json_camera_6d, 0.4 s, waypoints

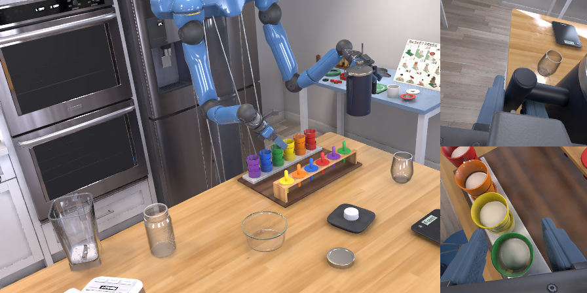R 261 -17 2047, 70 54 47, 28 40 -87, 68. L 688 -301 2080, 51 71 -49, -84 28 -47, 24. Base. Camera 1049, -11 -89 -44
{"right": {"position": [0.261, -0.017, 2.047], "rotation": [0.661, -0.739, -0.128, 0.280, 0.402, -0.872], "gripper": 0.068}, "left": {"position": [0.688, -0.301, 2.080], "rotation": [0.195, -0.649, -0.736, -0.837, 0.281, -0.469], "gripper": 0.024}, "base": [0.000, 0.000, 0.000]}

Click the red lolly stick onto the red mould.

{"right": {"position": [0.314, -0.035, 1.989], "rotation": [0.656, -0.727, -0.202, 0.176, 0.408, -0.896], "gripper": 0.040}, "left": {"position": [0.686, -0.303, 2.079], "rotation": [0.213, -0.656, -0.724, -0.839, 0.257, -0.480], "gripper": 0.000}, "base": [0.000, 0.000, 0.000]}
